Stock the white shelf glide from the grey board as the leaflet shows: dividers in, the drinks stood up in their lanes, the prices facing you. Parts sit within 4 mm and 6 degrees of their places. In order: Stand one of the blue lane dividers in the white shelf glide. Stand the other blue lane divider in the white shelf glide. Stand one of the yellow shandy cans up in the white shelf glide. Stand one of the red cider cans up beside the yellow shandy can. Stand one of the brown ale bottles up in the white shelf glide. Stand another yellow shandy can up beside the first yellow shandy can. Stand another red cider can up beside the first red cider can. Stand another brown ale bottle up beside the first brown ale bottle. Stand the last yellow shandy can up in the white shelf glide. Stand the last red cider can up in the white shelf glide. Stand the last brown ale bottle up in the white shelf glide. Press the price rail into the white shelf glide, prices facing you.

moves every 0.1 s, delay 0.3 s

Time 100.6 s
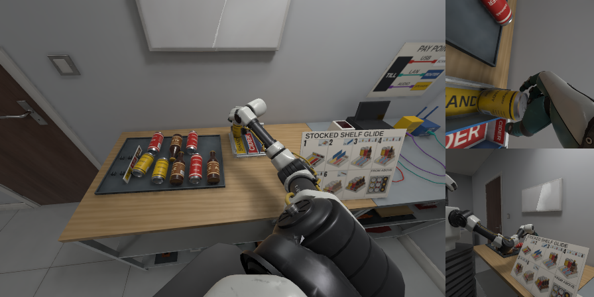C545 R523624430525581553410499544047t515504624i515589626m506544570r490542560l478540554e562604324 E460543

Rl500500501
Rl500500501
R500496498r500500501
R500487498
R498478497500499500500t500502500
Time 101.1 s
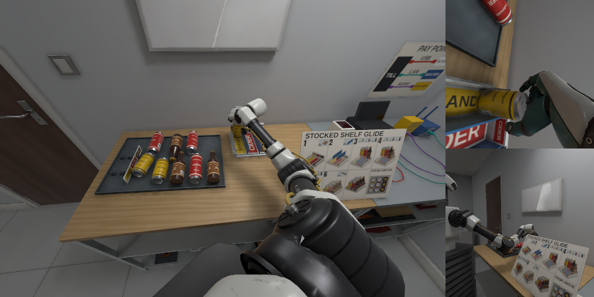C545 R523624430525581553410499544046t515505624i515589626m506544574r490540565l478539559e562604325 E460543

R489475487500496500500t500506500i500496500m500500499r500501499l500500499
R478480477499493500500t500502500i500499500m499500500r500501500
R467490475498491500500t500498500i500501500m500500501l501500500
R458500480498489501500m500500501r500500501
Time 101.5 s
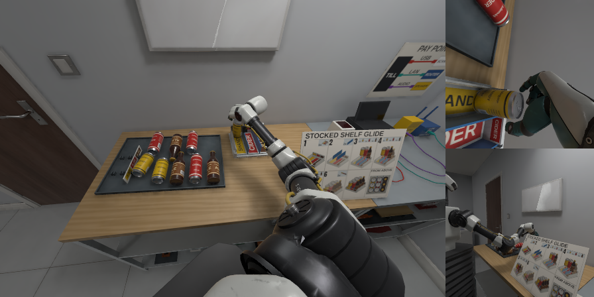C545 R523620430525581553410499544046t515505624i515589626m506544574r490540566l478539560e562602325 E460543

R450507489498488501500
R447510497498488500500
R444511501498488500500
R445510501498488500500
